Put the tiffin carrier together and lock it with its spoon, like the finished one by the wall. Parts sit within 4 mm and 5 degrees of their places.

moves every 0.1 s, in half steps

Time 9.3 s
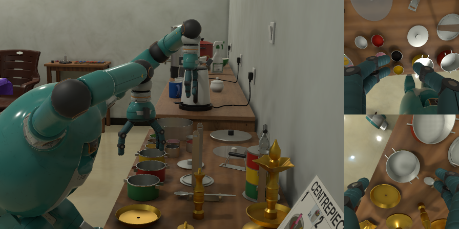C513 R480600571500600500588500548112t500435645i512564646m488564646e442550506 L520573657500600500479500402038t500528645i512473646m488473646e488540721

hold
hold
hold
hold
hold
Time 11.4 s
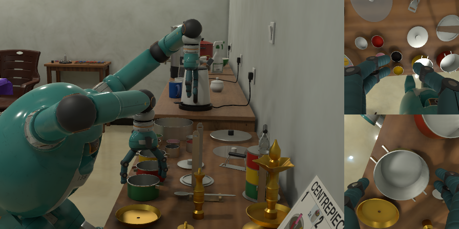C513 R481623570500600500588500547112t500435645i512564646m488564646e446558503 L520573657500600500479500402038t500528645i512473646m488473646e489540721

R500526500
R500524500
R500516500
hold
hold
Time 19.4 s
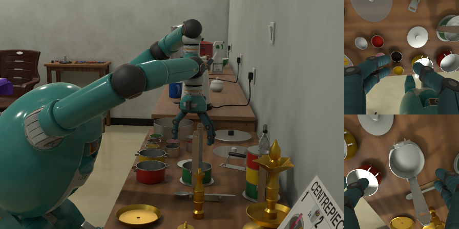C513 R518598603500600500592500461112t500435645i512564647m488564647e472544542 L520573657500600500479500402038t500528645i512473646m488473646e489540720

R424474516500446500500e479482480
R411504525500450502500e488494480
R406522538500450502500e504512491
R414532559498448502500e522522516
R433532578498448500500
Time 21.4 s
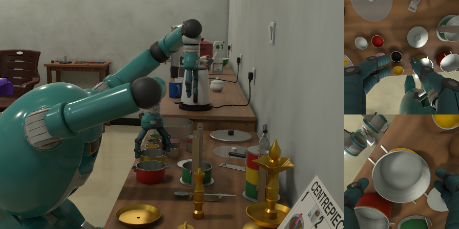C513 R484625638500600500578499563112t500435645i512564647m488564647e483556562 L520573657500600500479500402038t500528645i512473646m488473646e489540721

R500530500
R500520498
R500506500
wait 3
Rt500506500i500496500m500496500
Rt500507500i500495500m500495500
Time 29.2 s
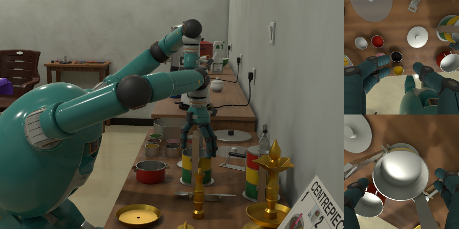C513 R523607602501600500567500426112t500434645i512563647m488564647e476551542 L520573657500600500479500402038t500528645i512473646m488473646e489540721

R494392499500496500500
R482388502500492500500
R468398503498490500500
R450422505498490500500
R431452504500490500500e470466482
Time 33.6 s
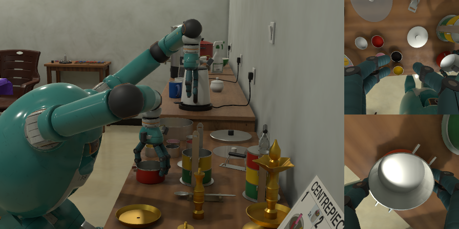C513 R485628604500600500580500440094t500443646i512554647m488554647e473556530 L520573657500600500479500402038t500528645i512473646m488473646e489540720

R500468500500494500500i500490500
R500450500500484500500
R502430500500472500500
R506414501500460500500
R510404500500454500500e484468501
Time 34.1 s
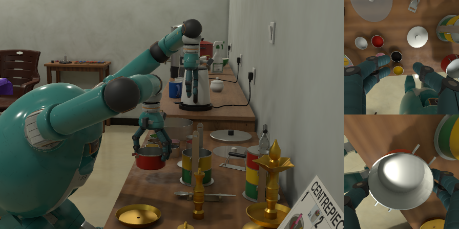C513 R485613604500600500590500457093t500443646i512553647m488553647e470551530 L520573657500600500479500402038t500528645i512473646m488473646e489540720

R515402501500452500500e487468507
R522404499500450500500e492474512
R535408499500450500500e500482518
R549414498500450500500e505486525
R563424497498450498500e513490532
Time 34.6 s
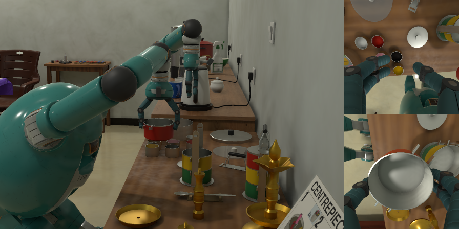C513 R493588603500600501600500501093t500443646i512553647m488553647e468545533 L520573657500600500479500402038t500528645i512473646m488473646e489540720

R575436496498450498500e519494539
R583452495500450500500e521500542
R589470493500456500500
R589488495500468498500
R577500496500480498500
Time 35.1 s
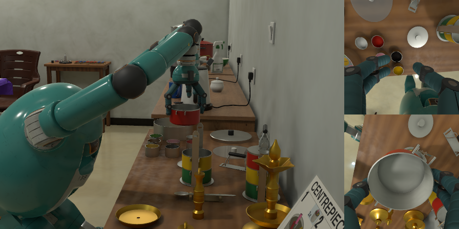C513 R515576603499600501591500541093t500443646i512553647m488553647e474546545 L520573657500600500479500402038t500528645i512473646m488473646e489540720

R556504496
R534504497
R514502499
hold
hold
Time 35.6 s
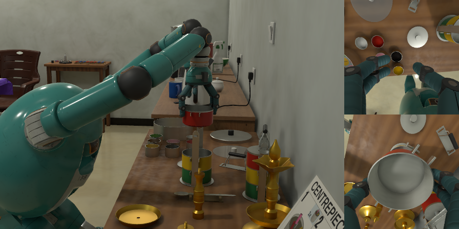C513 R523577602500600501590500544093t500443646i512553647m488553647e477547549 L520573657500600500479500402038t500528645i512473646m488473646e489540720

R500506502498498498500
R501514504
R501528504
R500540502
R500554500e504520481
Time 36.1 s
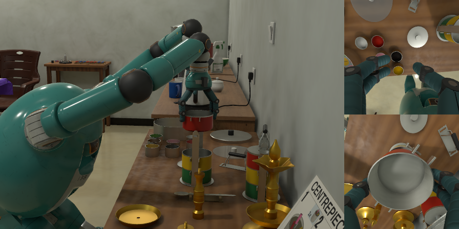C513 R523583603501600500589500545093t500443646i512553647m488553647e478550548 L520573657500600500479500402038t500528645i512473646m488473646e489540720

R500562500e504522479
R500566498
R500564500
R500554500
R498540500
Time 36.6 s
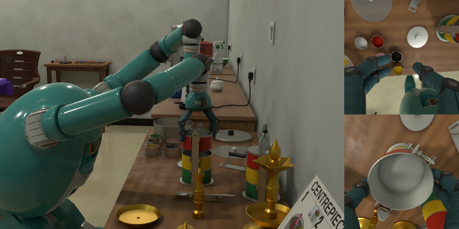C513 R523599603500600500589500545093t500443646i512553647m488553647e479557543 L520573657500600500479500402038t500528645i512473646m488473646e489540721

R498528500
R500520500
hold
R500502500
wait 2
Rt500509501i500492501m500493501
Rt500502502i500499502m500500502
Rt500493502i500506502m500510502
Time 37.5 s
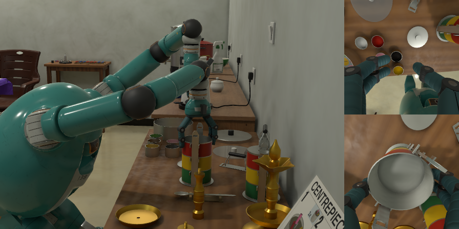C513 R523604603500600500589500545095t500442646i512554647m488554647e480559542 L520573657500600500479500402038t500528645i512473646m488473646e489540721

Rt500487501i500517501m500514501
Rt500484498i500514499m500517498
Rt500490498i500510499
Ri500507498
Rt500497499i500505499
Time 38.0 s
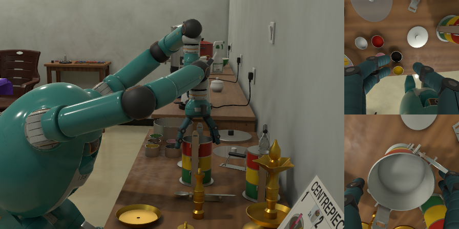C513 R523604603500600500589500545126t500426646i512571647m488573647e480559542 L520573657500600500479500402038t500528645i512473646m488473646e489540721

Rt500499500
R500488500t500511500i500491500m500492500 L501510487500504500500
R500470500t500513500i500488500m500488500 L503526467500510500500
R500454500500496500500t500511500i500489500m500489500 L505542448500516500500
R498450498500490500500t500508499i500490499m500489499 L505556438500518500500
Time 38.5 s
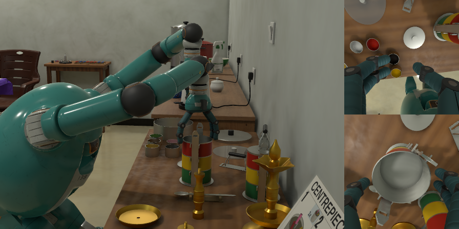C513 R523598603500600500589500546108t500437646i512562647m488562647e479557543 L521578651500600500473500404038t500528645i512473646m488473646e492541717

R496450499500484500500t500506500i500489500m500489500e492472510 L504570440500520500500
R495452497498480500500t500506500i500489500m500489500 L504582452500522500500
R493452495498478500500t500506500i500488500m500488499 L503592467498524500500e522526487
R489454494500476500500t500507500i500488496m500488496 L502596479498524500500e520530496
R483456489500476500500t500507499i500488491m500488490 L501596487500524498500e518532500
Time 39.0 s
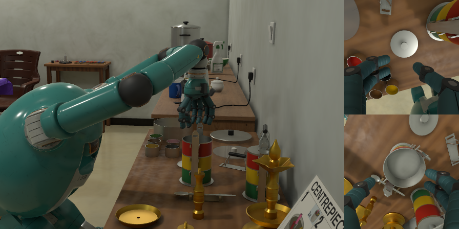C513 R521585602501600499579500561081t500447646i512545646m488544645e477551545 L521600640499600500454500411038t500528645i512473646m488473646e499547711

R477460487500474500500t500508500i500487485m500487486 L502594491500522498500e518536500
R472464482500474500500t500509496i500489488m500490488e477474480 L501582494498518500500e515532501
R467472478500476500500t500509492i500497493m500497493e474472473 L500564498498514500500
R462482475500478500500t500509489i500498497m500498497 L500536500500508500500
R460490474500478500500t500511489i500502500 L500516500
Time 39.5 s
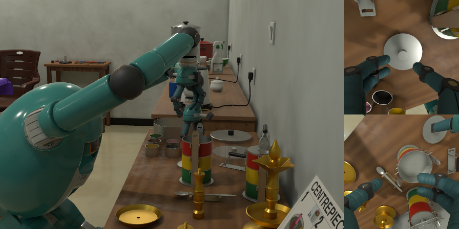C513 R513577596501600500563500578053t500461638i512531631m488531630e472545539 L521619638500600500441500419038t500528645i512473646m488473646e502554711

R460500474500478502500t500507498i500498499m500496499
R460506474500478502500t500497503i500499500m500499500
R460512476498478500500t500499500
R462518475498478500500t500502494m500501501
R462522475500478502500t500503496m500500501
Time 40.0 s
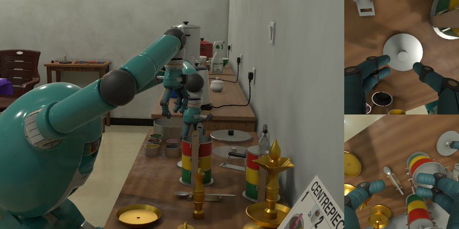C513 R503579589501600499546500589046t500466633i512530631m488529630e467548529 L521620638500600500441500419038t500528645i512473646m488473646e502555711

R464524475500480502500t500502498i500497499m500498500
R464526477500480500500t500502498i500499500m500501500
R467528478500478500500t500501499i500498500m500499500e479512468
R467530478500478502500t500501499i500501500m500501500e476512466
R467530480500480502500i500501500
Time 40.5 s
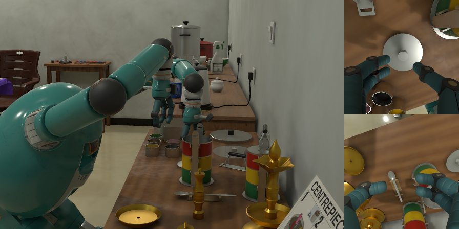C513 R493586583501600500527500596043t500469630i512528630m488529631e462552519 L521620638500600500441500419038t500528645i512473646m488473646e502555711

R469530480500480500500
R469534480498480500500
R472532482500480500500
R474530483500482502500
R481520488500488502500
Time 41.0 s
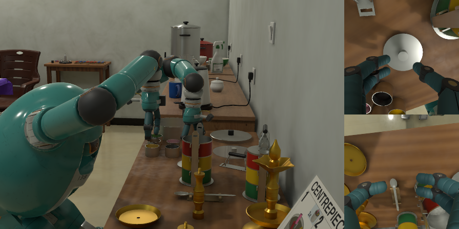C513 R486594578501600500509500600043t500469630i512529630m488529631e456556511 L521620638500600500441500419038t500528645i512473646m488473646e502555711

R491510494
hold
hold
hold
L500500500500524500500
L500500500500546500500
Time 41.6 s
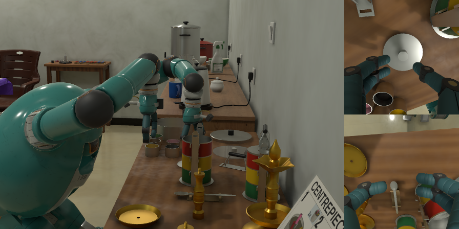C513 R484596577500600500507500600043t500469630i512529630m488529631e456557510 L521620638500600500436500424038t500528645i512473646m488473646e502555711

L500500502500548500500
L500500502500540500500
L500500500500524500500
hold
hold
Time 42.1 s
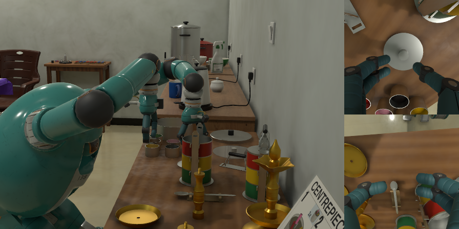C513 R484596577500600500507500600043t500469630i512529630m488529631e456557510 L522620638500600500416500445038t500528645i512473646m488473646e503557711

hold
L498524498
L497546497
L497550497500498498500e506514499
L500540498e504510499
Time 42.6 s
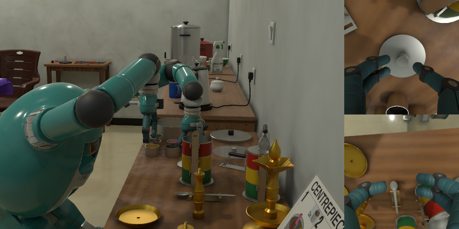C513 R484596577500600500507500600043t500469630i512529630m488529631e456557510 L521628638500600500417500445038t500528645i512473646m488473646e504559711

L500536500e504510499
L500532500
L500518500
hold
hold
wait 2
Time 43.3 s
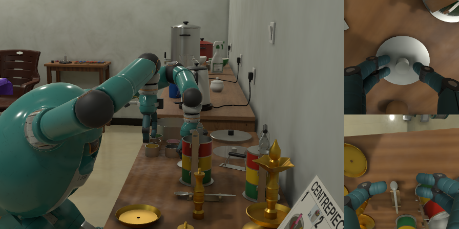C513 R484596577500600500507500600043t500469630i512529630m488529631e456557510 L521633638501600500417500444038t500528645i512473646m488473646e505561710

L498500500500502502500t500495500i500504500m500504500
hold
Lt500495500i500504500m500504500
Lt500495500i500504500m500504500
Lt500495500i500504500m500504500
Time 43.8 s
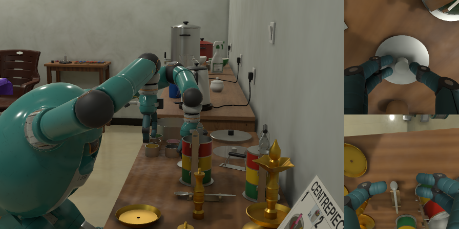C513 R484596577500600500507500600043t500469630i512529630m488529631e456557510 L521633638500600500416500445026t500521645i512478646m488478646e505561710

Lt500495500i500504500m500504500
Lt500495500i500504500m500504500
Lt500495500i500504500m500504500
Lt500495500i500504500m500504500
Lt500498499i500501500m500501500
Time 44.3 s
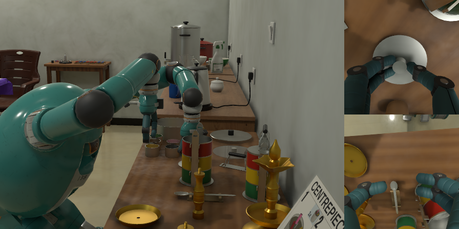C513 R484596577500600500507500600043t500469630i512529630m488529631e456557510 L521633638500600500416500445017t500516646i512482647m488482647e505561710

Lt500493497i500505498m500505498
L500500500t500489495i500508497m500508497
L500490500t500487494i500509496m500510496
L500476500t500487495i500510497
L500456500
